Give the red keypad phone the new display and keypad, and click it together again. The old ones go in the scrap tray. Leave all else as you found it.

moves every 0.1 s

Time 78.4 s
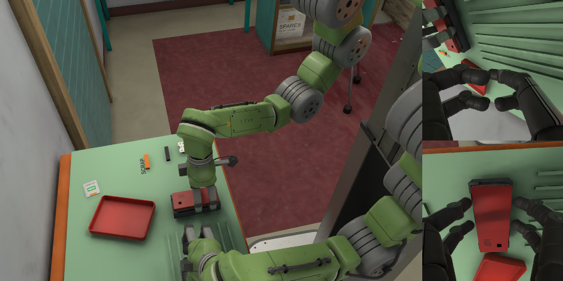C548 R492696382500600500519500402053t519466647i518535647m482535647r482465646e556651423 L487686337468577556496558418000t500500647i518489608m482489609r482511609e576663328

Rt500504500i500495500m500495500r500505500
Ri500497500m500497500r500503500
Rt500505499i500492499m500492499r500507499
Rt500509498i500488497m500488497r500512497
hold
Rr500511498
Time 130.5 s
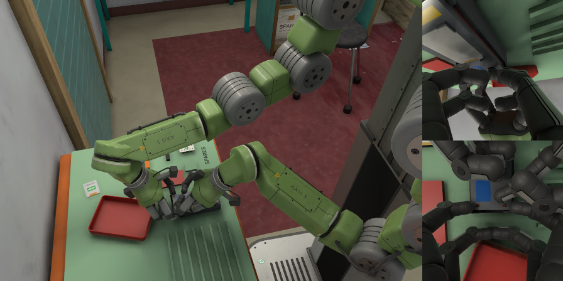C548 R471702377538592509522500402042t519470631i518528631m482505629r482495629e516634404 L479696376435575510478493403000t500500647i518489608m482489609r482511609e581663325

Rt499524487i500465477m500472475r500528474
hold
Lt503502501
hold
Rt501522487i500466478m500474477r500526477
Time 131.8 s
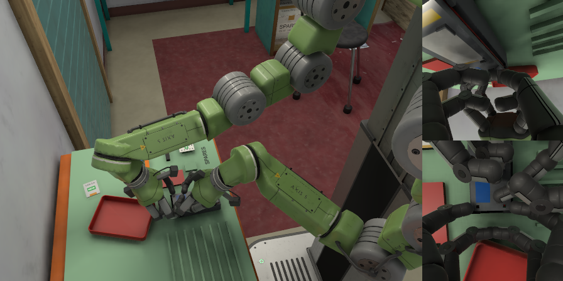C548 R471701377538592509521501402042t518470632i518527631m482505629r482495629e516633404 L479696376434575510478493403000t500499646i518489608m482489609r482511609e581663325

Rt500518491i500474485m500480484r500521483 Lt503503503
R501497500t500520490i500471483m500477481r500523481
Rt501522488i500468480m500475478r500526478 Lt503504503
Rt501524486i500466477m500472475r500528475
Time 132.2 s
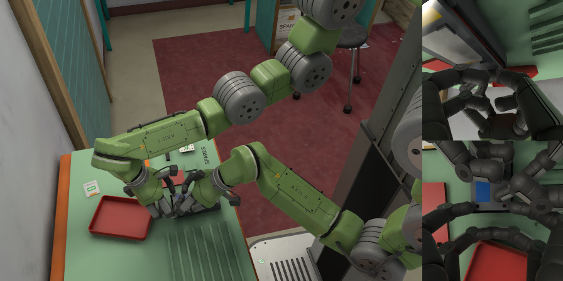C548 R471700377538592509521501402042t519470632i518527631m482505629r482495629e516633405 L479696376434575510478493403000t500498646i518489608m482489609r482511609e581663325

Ri500466476r500528474 Lt503505503
Rt499524486
Rt500512496i500484496m500469473r500531473 Lt503505503
Rt500511499i500490504
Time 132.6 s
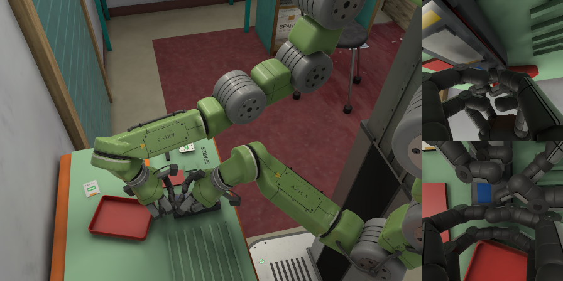C548 R471700377538592509521500402000t518489622i518499613m482505629r482495629e516633405 L479696376434575510477493403000t500500647i518489608m482489609r482511609e581663325

Rt500499509i500511518m500499502r500501502
Rt500501505i500507515r500501501
Rt500505501i500506511r500501500 Lt504504503
Rt500506500i500500504m500498499 L501500500500500500500
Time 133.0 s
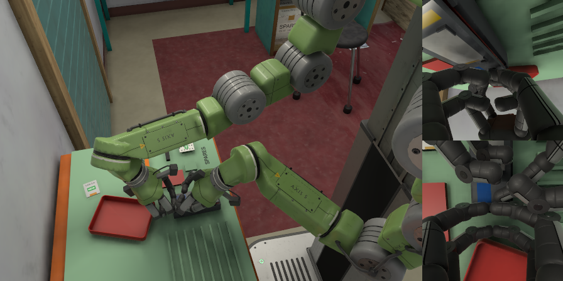C548 R471700377538592509521500402000t518489631i518505629m482506632r482494632e516633404 L479696376434575510477493403000t500500647i518489608m482489609r482511609e581663325

Rt500506500i500499501
Rt500506496i500491495m500488492r500512492
Rt500514488i500479483m500477481r500524481 L501502499
Rt500521481i500470472m500469470r500532470 Lt501503502
Rt500519483i500472473m500470471r500530471 L501501499
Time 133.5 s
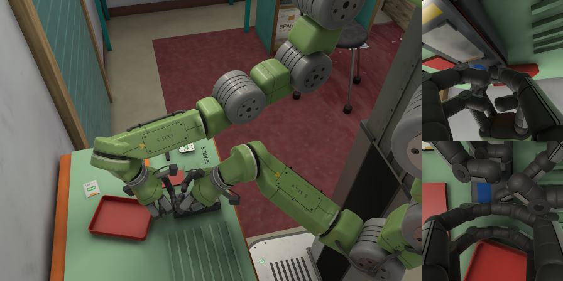C548 R471700377539592509521500402000t518494629i518504629m482505630r482495630e516633405 L479695377434575510477493403000t502501648i518489608m482489609r482511609e581663325

Rt500505493i500487487m500486485r500514485 L501497499t500503501
Rt500485502i500514500m500513499r500487499 L501492499
Rt500471504i500531503m500530502r500470502 L501489500t500501500
Rt500473505i500532505m500530504r500470504 L501489500
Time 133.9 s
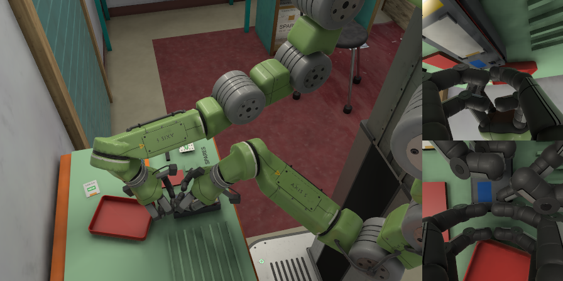C548 R470700377538592509521500402015t518481631i518512628m482514629r482485629e516632404 L479693376435575510477493403000t503502649i518489608m482489609r482511609e581663326

Rt501483502i500528504m500521503r500479503 L500492501t498500499
Rt501495501i500510501 L501498500t498498498
Rt501500499i500502500m500502500r500498500 Lt498498498
Ri500498500
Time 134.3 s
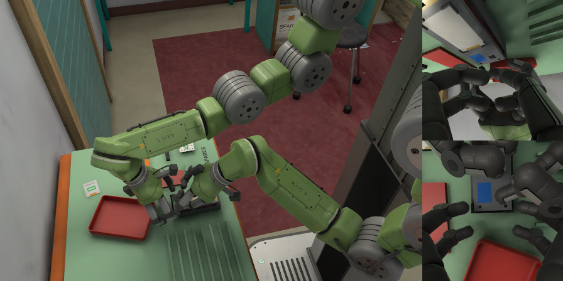C548 R471700377538592509521500402055t519465633i518536632m482535632r482465632e516633405 L479691376435575510478493403000t501501647i518489608m482489609r482511609e580663326

Rt500502499i500498500m500499500r500501500 Lt499499500
Ri500498500
hold
Rr500501500
Rt500501500i500499500m500499500r500501500
Ri500499500
hold
R502499500
hold
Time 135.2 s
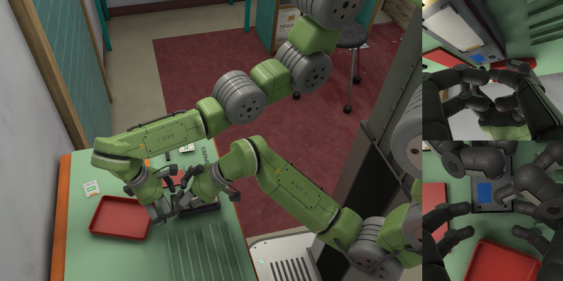C548 R471700377538592509521500402050t519467632i518533632m482533632r482467632e516633405 L479691376435575510477493403000t500500647i518489608m482489609r482511609e580663326

R501499500
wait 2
L502497490504500499500
L504494476510500496500
L507493461517499493500
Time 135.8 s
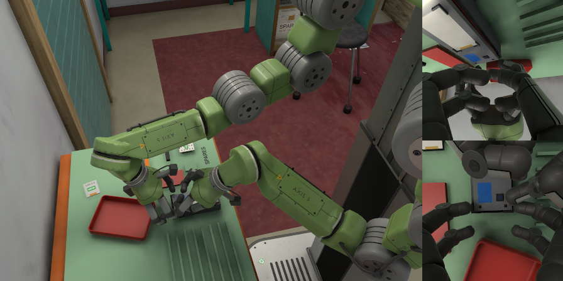C548 R471700377539592509521500402050t519467632i518533632m482533632r482467632e516633405 L480690371437576515477500403000t500500647i518489608m482489609r482511609e584662324

L509492450522499491500
R501496500 L510489446521498488500
R501491500499500501500 L509486447519498485500
R506487502499500504500 L509486448518498482500
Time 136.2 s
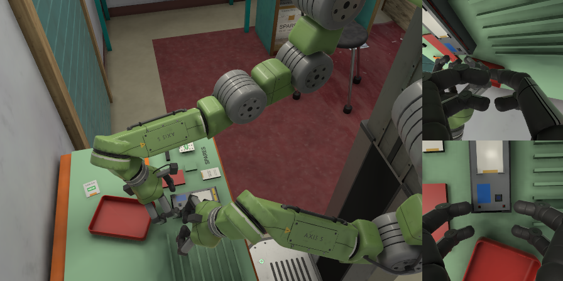C548 R471698377538592508521500402050t519467632i518533632m482533632r482467632e517632405 L484686349450578538483534408000t500500647i518489608m482489609r482511609e589660329

R514484505498500509500 L508485448517499481500
R524487506497500514500 L508486454514499483500
R532494507496500518500 L507489464510499487500
R533499507496500519500 L506493476507499491500
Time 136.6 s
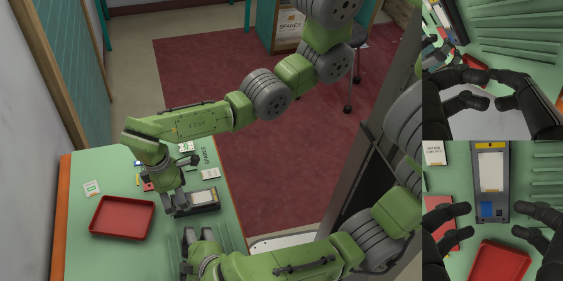C548 R479693379518598504521500402050t519467632i518533632m482533632r482467632e536638413 L487680330468577555495557418000t500500647i518489608m482489609r482511609e574656327

R529502507497500517500 L503496489
R521503505497500512500
R510502503498500506500
hold
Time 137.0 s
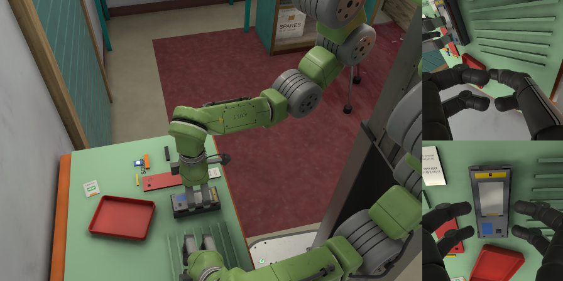C548 R488694381499600499521500402050t519467632i518533632m482533632r482467632e553644421 L488679327470577557497559419000t500500647i518489608m482489609r482511609e572655325

hold
R500500500
hold
hold
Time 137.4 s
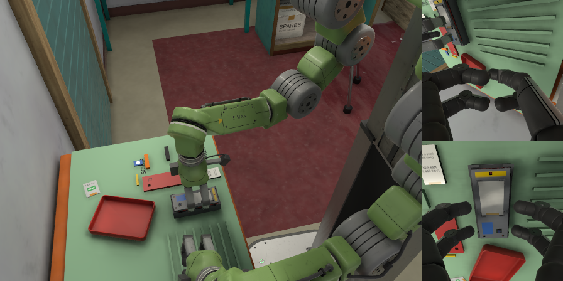C548 R487694381499600500521500402050t519467632i518533632m482533632r482467632e553644421 L488679327470577557498559419000t500500647i518489608m482489609r482511609e572655325

L502500501
hold
L501500501
hold
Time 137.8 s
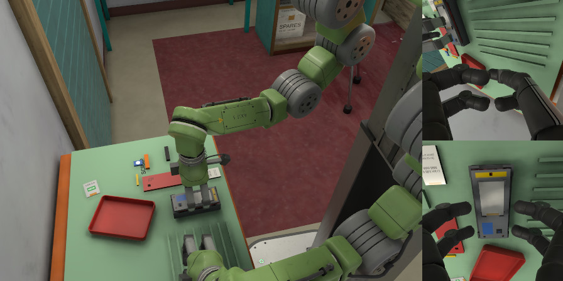C548 R488694381499600499521500402050t519467632i518533632m482533632r482467632e553644421 L488679327470577557498559419000t500500647i518489608m482489609r482511609e572655326

hold
R501507500501499500500
R501514500501498499500
R500513501
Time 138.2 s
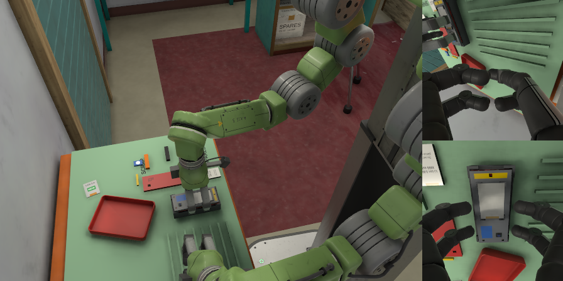C548 R488697381500600500523500403050t519467632i518533632m482533632r482467632e552645421 L488679327470577557498559419000t500500647i518489608m482489609r482511609e572655326

R500509501
R501504500
hold
hold
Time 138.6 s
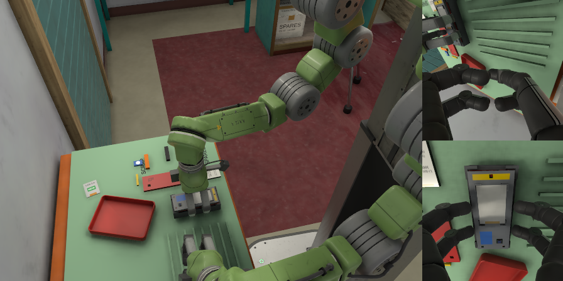C548 R488700381501600500523500403050t519467632i518533632m482533632r482467632e552646421 L488679327470577557498559419000t500500647i518489608m482489609r482511609e572655326

Rt500502499i500497499m500497499r500503499
Rt500504499i500495499m500495499r500505499
Rt500504499i500495499m500495499r500505499
Rm500496499
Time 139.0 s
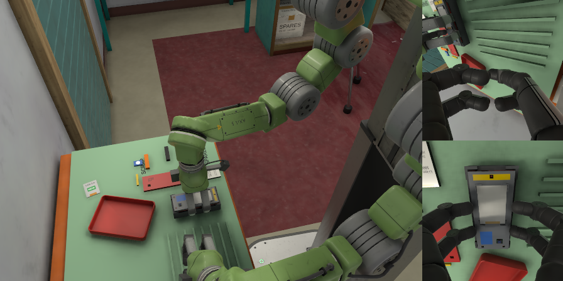C548 R488700381500600500523500403043t519470631i518530631m482530631r482470631e552646421 L488679327470577557498559419000t500500647i518489608m482489609r482511609e572655326

Rt500497501i500498499m500499499r500502499
Rt500499500i500495498m500496498r500505498
Rt500501500i500494498m500494498r500506498
Rr500506498
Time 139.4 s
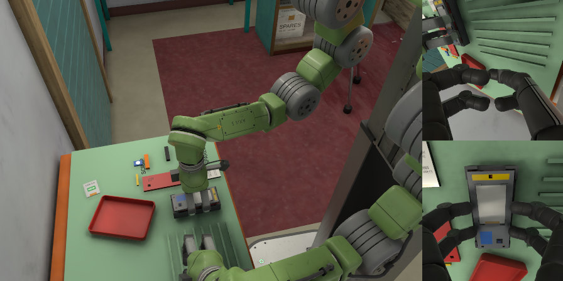C548 R488700381500600500523500403043t519469632i518528630m482528630r482470631e552646421 L488679327470577557498559419000t500500647i518489608m482489609r482511609e572655326

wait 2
R500496501
R500490501
R499485502t500502499
R495483505
